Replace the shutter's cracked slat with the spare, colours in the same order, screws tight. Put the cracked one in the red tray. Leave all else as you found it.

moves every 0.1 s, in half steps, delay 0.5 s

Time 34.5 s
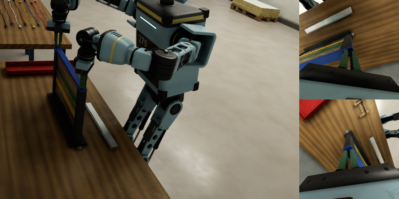C529 R407659631499600500596501528008e426594705 L459660536500600500500500400009e532607511

R500500500500390500500 L500500500502390499497e500494500
R500500500500388500500 L500500500502388501497
R500500500498390499500 L500500500500388500500
R500500500498390499500 L500500500501390498500
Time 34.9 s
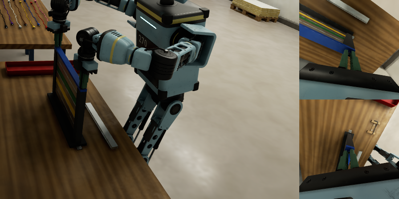C529 R407659631499600500543500590008e426596705 L459660536500600499575500433009e532607511

R500500500500388500500 L500500500501390498497e500494500
R500500500500388500500 L500500500500390500500
R501500498498390499500e500502500 L500500500500388500497
R501500498498390499500 L500500500502388501497
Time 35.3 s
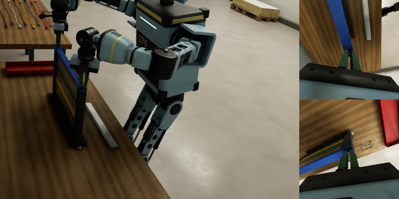C529 R407659631500600500461500592008e426597705 L459660536500600500599500512009e532606511

R501500498498388499500 L500500500502388501497
R501500498498388499500 L500500500500390500500e500494500
R500500500500390500500 L500500500501390498500
R500500500500390500500e501500498 L500500500502390501500
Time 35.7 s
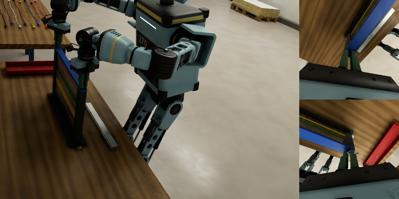C529 R407659631500600500405500532008e425600705 L459660536500600500558500582009e532606511

R502500501501390498500 L500500500502390501500
R502500501499388498500 L500500500500388500500
R502500501499390498500 L500500500500390500500e500494500
R502500501500390500500 L500500500500390500500
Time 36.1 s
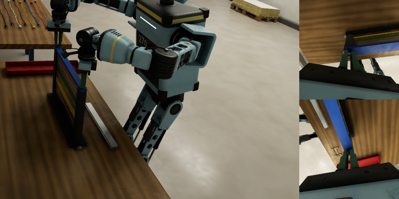C529 R407659631500600500413500450008e425601706 L459660536500600500476500597009e532606511

R502500501500388500500 L500500500502388501500
R502500501501390498500e500498500 L500500500502390501500e500496500
R502500501499390498500 L500500500500390500500
R502500501498388499500 L500500500500388500500
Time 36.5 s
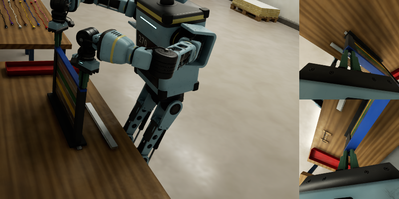C529 R407659631500600500479500402008e425602705 L459660536500600500412500547009e532606511

R502500501500396500500 L500500500500396500500e500496500
R502500501500438500500 L500500500500438500500
R501500502501480498500 L500500500500480500500
L500500500500496500497
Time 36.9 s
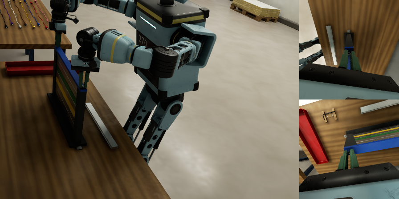C529 R407659631500600500560500420008e425602705 L459659536500600500406500465009e532605511

L500500500500500500497
hold
hold
L500500500500500500497
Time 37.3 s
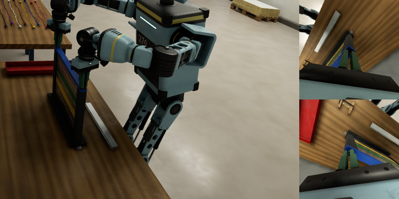C529 R407659631500600500595500467008e425603705 L459659536500600500442499418009e532604511

L500500500500500500497
L500500500500500500497
hold
R502500501502526501510 L500500500500526500510
R502500501502570501500 L500500500500570500509
R500500500500602500500e500492500 L500500500500600500500e500500500
R498500501500610500500 L500498500500610500500
R499500502502612501500 L500498500500612500500
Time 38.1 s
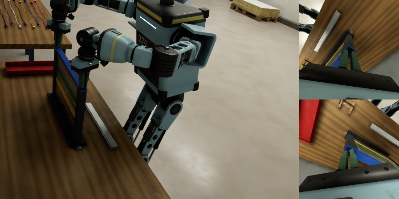C529 R407659631500600500595500468008e425603705 L459659536500600500443499418009e532604511

R500500500502612501500 L500500500500612500500
R501500498500610500500 L500500500499610502500e500498500
R500500500500610500500 L500500500499610502500
R500500500500610500500e502490501 L500500500500610500500
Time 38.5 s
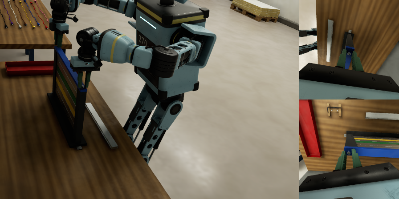C529 R407659631500600500563500423018e425603705 L459659536500600500408500461018e532604511

R500500500500610500500 L500502500498610499500
R500498500500612500500 L500500500498612499500
R500502500502610501500 L502502501500610500500e500500500
R500500500502610501500 L500500500500610500500
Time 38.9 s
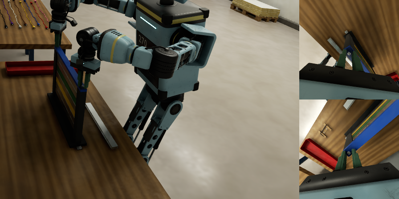C529 R407659631500600500484500401018e425602705 L459659536499600500410499543018e532605511

R500498500500610500500 L500498500499610502500
R500500500500610500500e500490500 L500500500500610500500e500500500
R500500500502610501500 L501500498498610499500
R501500498502610501500 L500500500498610501500
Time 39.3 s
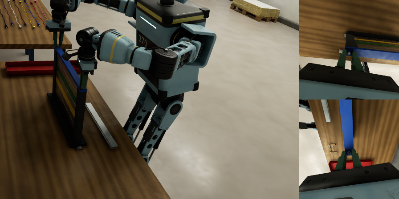C529 R407659631501600500415500447018e425601706 L459660536500600500473500596018e532606511

R500500500500610500500 L500500500500610500500
R500500500499612502500 L500500500500612500500e500498500
R500500500502612501500 L499500502500612500500
R500500500502610501500e501488496 L500500500500612500500
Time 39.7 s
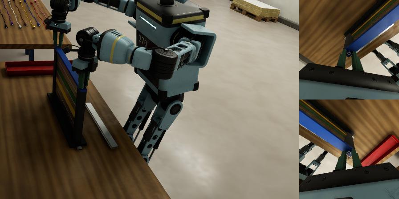C529 R407659631500600500404500528018e426599705 L459659536501600500554499584018e532606511

R500500500502610501500 L500500500499610502500
R500498500500610500500 L500500500499610502500e502498499
R500500500500610500500 L500500500500610500500
R499500502500612500500 L500500500500612500500
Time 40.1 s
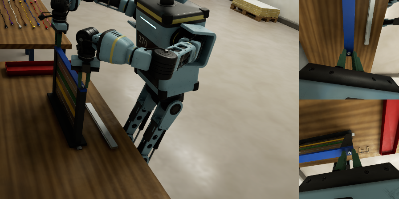C529 R407659631500600499457500590018e426598706 L459659536501600500599500515018e532607511

R498500499502610501500 L500500500499610502500e500500500
R500500500502612501500 L500500500498610501500
R501500498500610500500e503486497 L500500500498610499500
R500500500500586500500 L500502500500586500500
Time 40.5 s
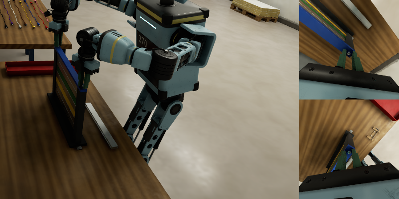C529 R407659631500600500539500592018e426596705 L459659536500600500577500436018e532607511

R500498500500540500500 L498500499500540500500
R500502500500484500489 L500502500500484500488
R500500500500430500500 L500500500500430500500
R500500500500398500500 L501498498500398500500e501494498
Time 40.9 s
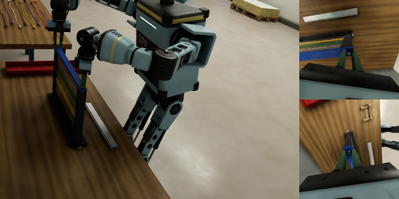C529 R407659631500600500595500532018e426595705 L459659536500600499504499400018e532607511

R499500502500392500500 L500498500500392500500
R499500502500390500500e499504502 L500498500500390500500
R498500501500388500497 L500498500502390501497
R498500501498388499500 L500498500502388501500e502494501
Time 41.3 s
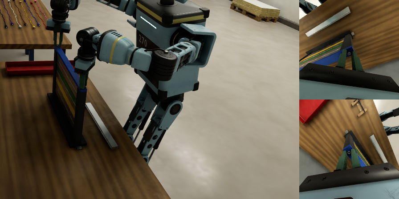C529 R407659631500600500599500511014e426594704 L459660536500600500483500402018e532608511

R498500501498390499500 L500498500501388498500
R496500501500390500500 L500498500501388498500
R496500499499390502500 L500498500500390500500
R496500499498390501500e499502502 L500498500500390500500e500494500
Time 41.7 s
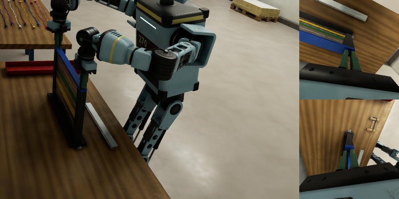C529 R407659630500600500561500579008e426596705 L459659536500600499558499419009e532607511

R496500499498390499500 L500498500502388499500
R497500497498388499500 L502498501502388499500
R499500498498388499500 L502498501501390498500e500494500
R499500498498390501500 L500498500500390500500
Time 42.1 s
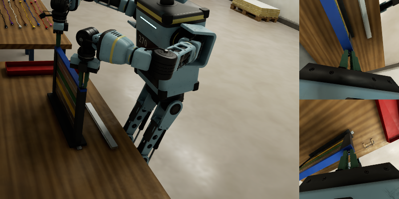C529 R407659631500600501471500596008e426598705 L459659536500600500600500501009e532607511

R499500496498390501500e500502500 L500500500500390500500
R499500496498388499500 L500500500501390498500
R501500496499388498500 L500500500502388499500e500496500
R501500496498390499500 L500500500502390501500
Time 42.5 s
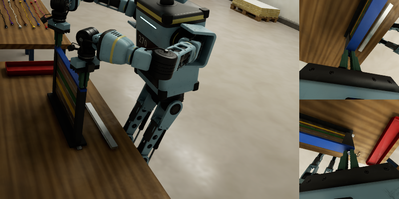C529 R407659631501600500409500541008e426599705 L459659536500600500565500576009e532607511

R503500497498390499500 L500500500500390500500
R503500497499388498500e500502500 L500500500500388500500e500496500
R503500497499390498500 L500500500500390500500
R504500499499390498500 L500500500502390501500
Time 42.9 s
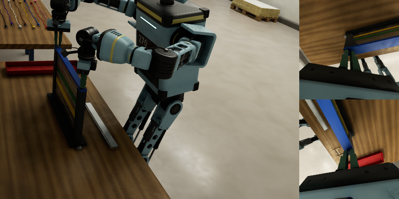C529 R407659631500600501409500459008e425600705 L459659536501600500487500599008e532606511

R504500499499390498500 L500500500502390501500e502496501
R504500499499388498500 L500500500500390500500
R504500501498388499500 L500500500500388500500
R504500501500390500500e500500500 L500500500500390500500e501496498
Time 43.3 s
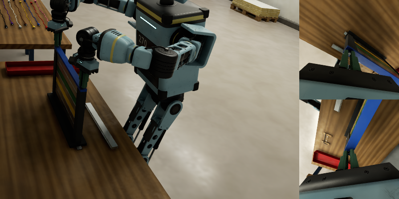C529 R407659631500600501470501405008e425601705 L459659536500600500417500556008e532605511

R503500503501390498500 L500500500500390500500
R503500503501414498500 L500500500500414500500
R501500502501460498500 L500500500500460500500
hold
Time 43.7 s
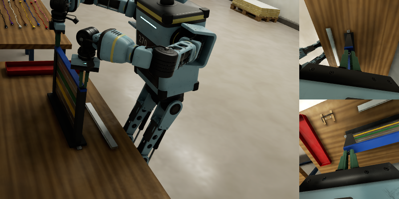C529 R407659630500600500552500414008e425603705 L459659536500600500403500475008e532605511

R501500502502500501500
hold
hold
R501500502502548499510 L500500500500546500510
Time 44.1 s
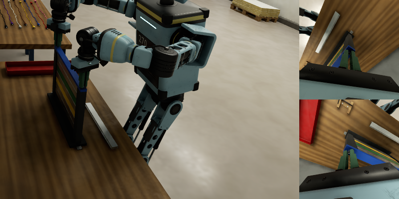C529 R407659630500600500594500467008e425603705 L459659536500600500442500419008e532604511

R501500502502594499500 L500500500500594500500e502498499
R502500501502610501500e500492500 L500500500499610502500
R502500501500610500500 L500500500499610502500
R500500500500610500500 L502500501500610500500
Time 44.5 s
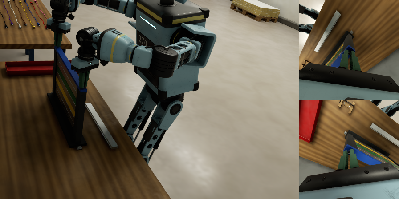C529 R407659630500600500595500468008e425603705 L459659536500600500442500418008e532604511

R500502500502612501500 L500500500500610500500e499500502
R500500500502612501500 L500500500498612499500
R500498500500612500500 L499500502498612499500
R500502500500612500500e500492500 L499504502500610500500
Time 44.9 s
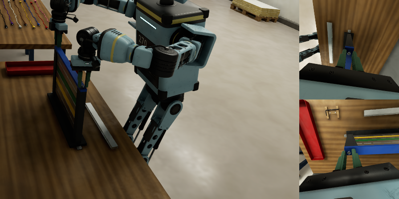C529 R407659631500600500555500417018e425603705 L458659536499600500404499471018e532604511

R500500500502610501500 L500500500500610500500e501498498
R501498498502610501500 L501498498500610500500
R500500500500610500500 L500498500500610500500
R500500500499610502500 L500500500499612502500e500500500
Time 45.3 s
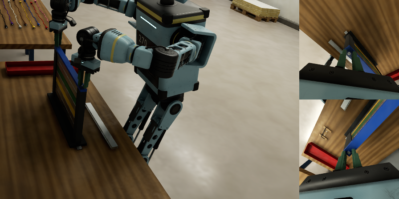C529 R407658631500600500474500403018e425602705 L459659536500600500415500552018e532605511

R500500500502610501500 L500502500499612502500
R500500500502612501500e502490499 L501500498498612499500
R500500500500612500500 L500500500498610499500
R500500500499610502500 L500500500500608500500
